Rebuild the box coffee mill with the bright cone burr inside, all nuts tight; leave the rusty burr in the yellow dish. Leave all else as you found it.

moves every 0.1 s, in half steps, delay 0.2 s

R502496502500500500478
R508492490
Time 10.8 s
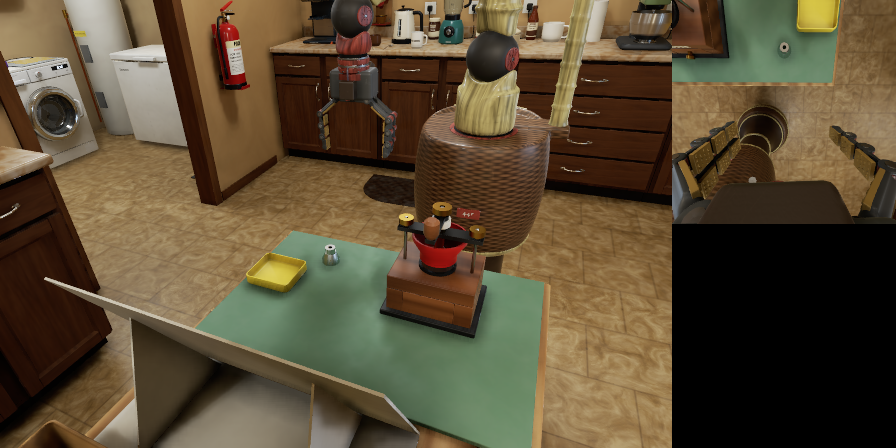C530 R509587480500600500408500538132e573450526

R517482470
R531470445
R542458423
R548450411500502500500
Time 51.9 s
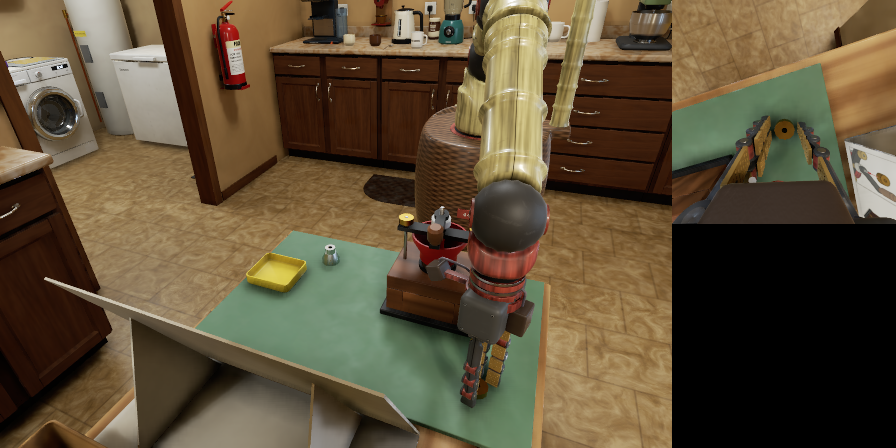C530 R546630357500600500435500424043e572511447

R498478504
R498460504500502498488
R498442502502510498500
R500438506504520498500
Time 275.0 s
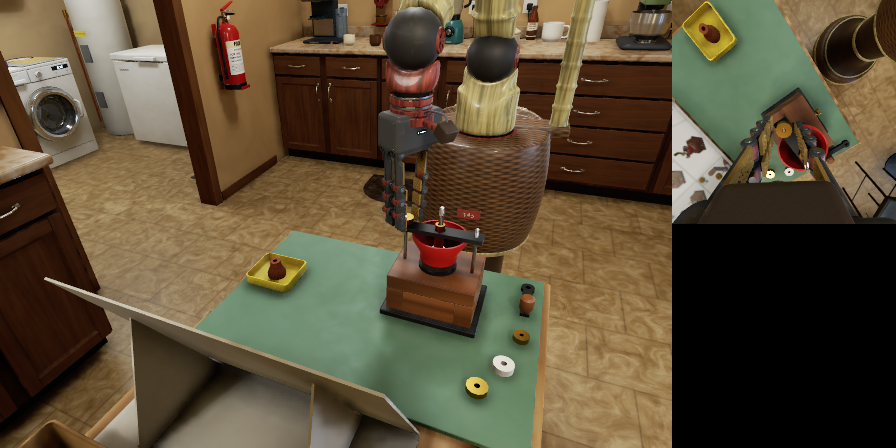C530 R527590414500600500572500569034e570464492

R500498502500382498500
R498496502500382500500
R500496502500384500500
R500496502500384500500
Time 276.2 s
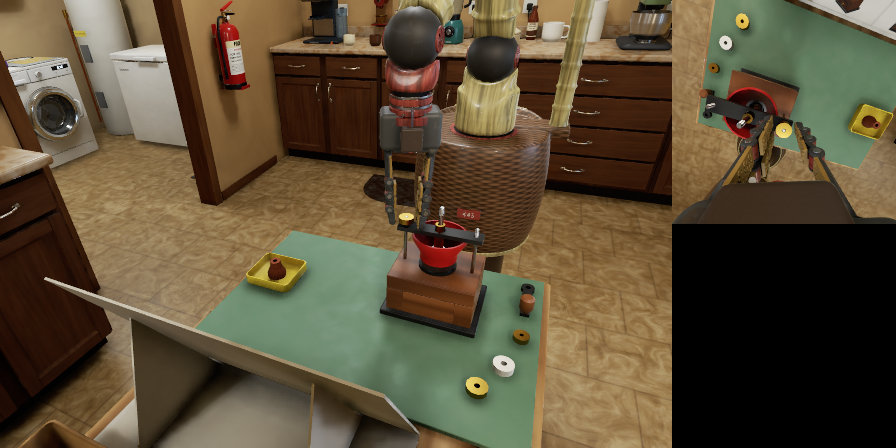C530 R527590414500600500401500487034e570464492

R500496502500384500500
R500496502500384500500
R502496502500384500500
R500496502500382498500
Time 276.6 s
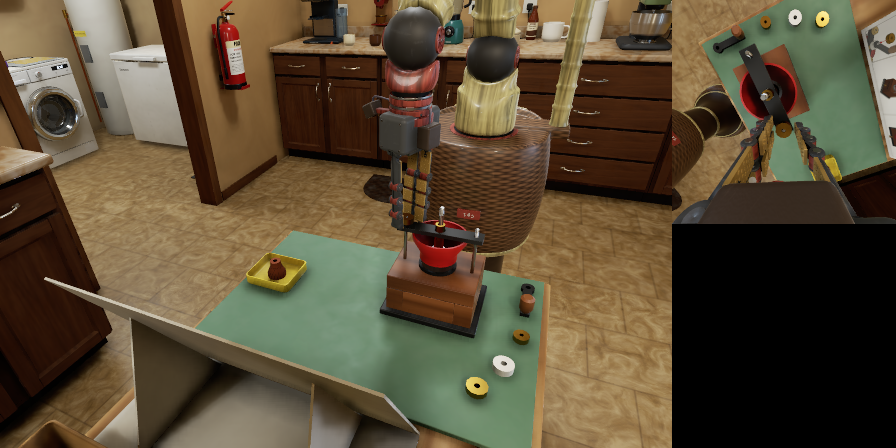C530 R527590414500600500452500412034e570464491

R500496504500382498500
R500496504498386500500
R500496502498400500500
R500496502500416500485
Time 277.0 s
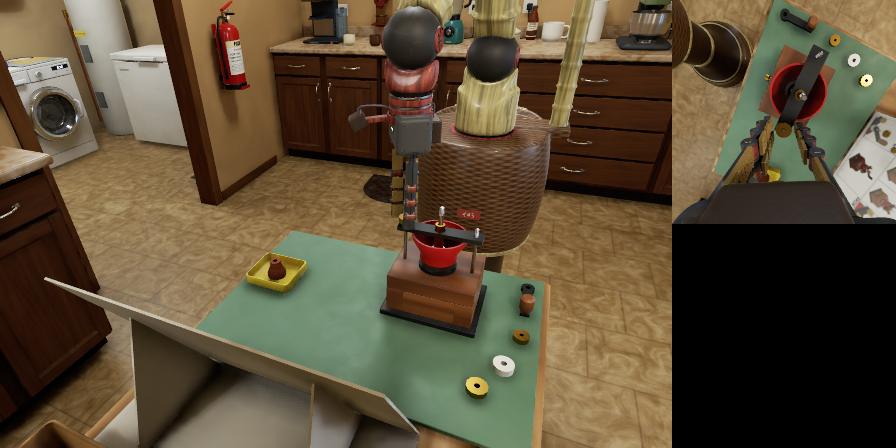C530 R527590414501600500523500403034e570464492

R500498502500440500500
R500498502500462500500
R500498504500482500500
R500496504
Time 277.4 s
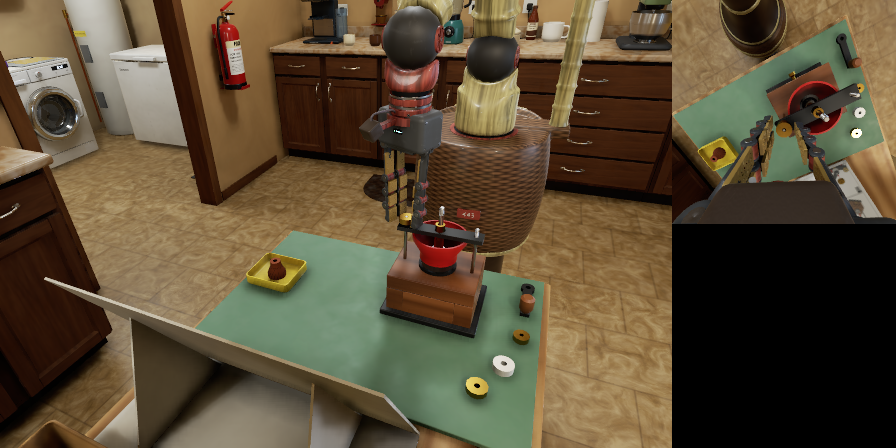C530 R527590414500600500570500428034e570464492

hold
hold
hold
hold
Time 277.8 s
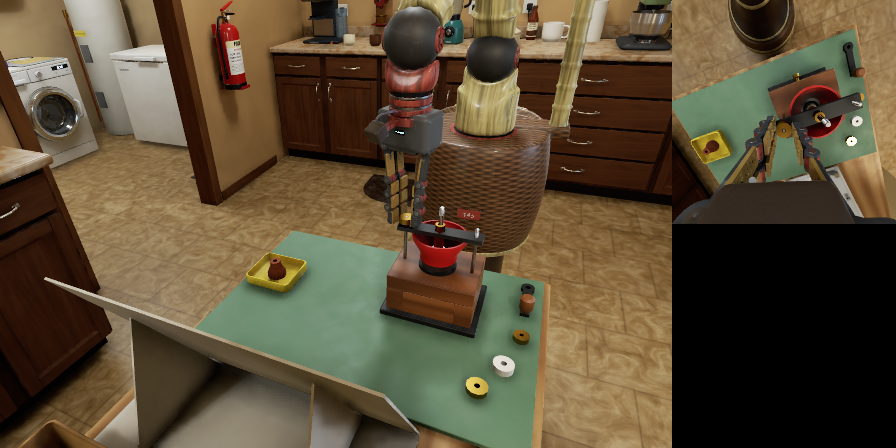C530 R527590414501600500573500432024e570464492

R500496504500544500493
R500496504500588500500
R500496504500610500504
R500496504500610500500
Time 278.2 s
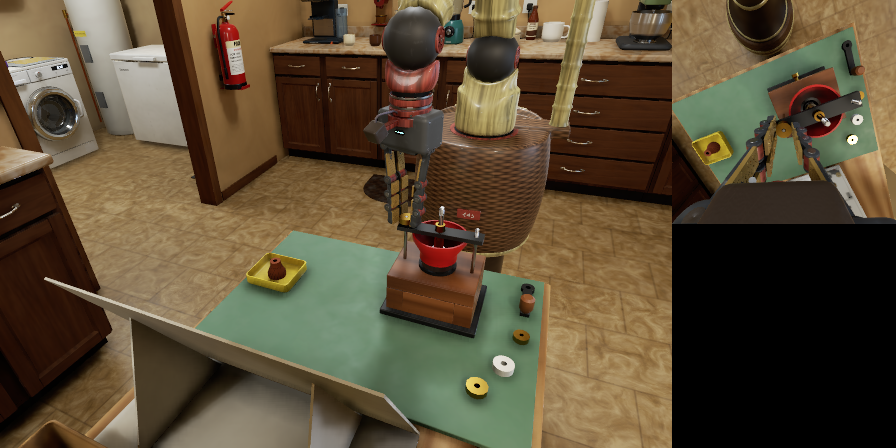C530 R527590414501600500558500419024e570464492

R500496504500610500500
R500496504500610500500
R500496504500612500500
R500496504500612500500
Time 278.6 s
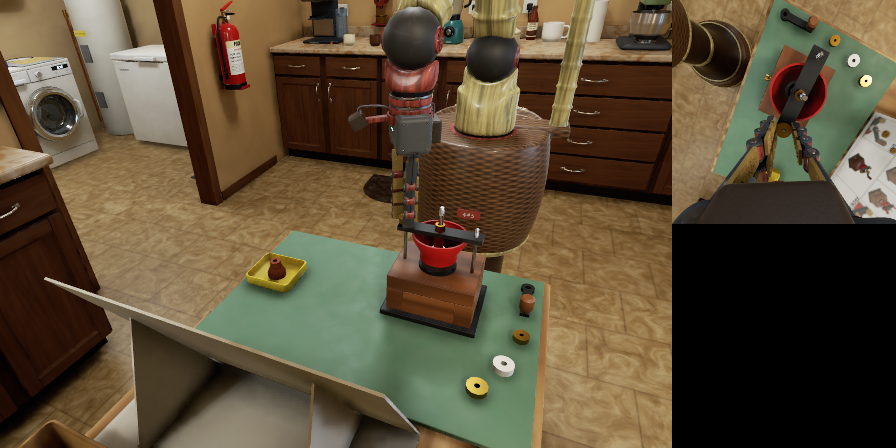C530 R527590414501600500483500401024e570464492

R500496504500610500500
R500496504502610500500
R500496502502612500500
R500496502500612500500
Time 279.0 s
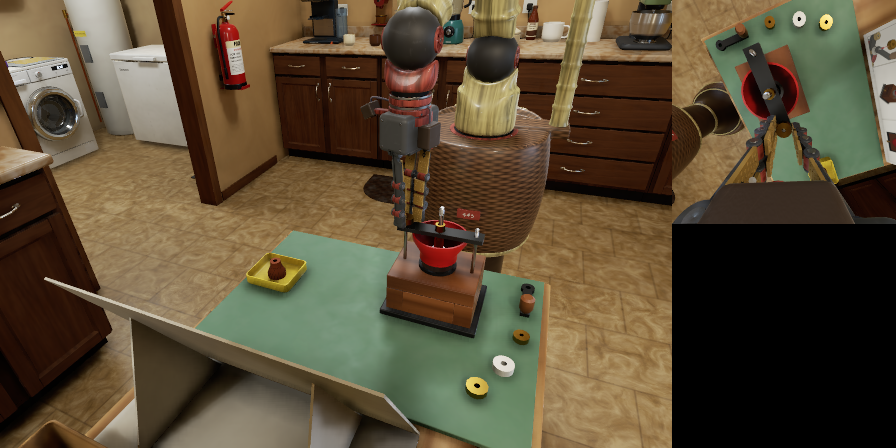C530 R527590414501600500413500451024e570464492

R500496502500610500500
R500496502500610500500
R500496502500612500500
R500496502500612500500
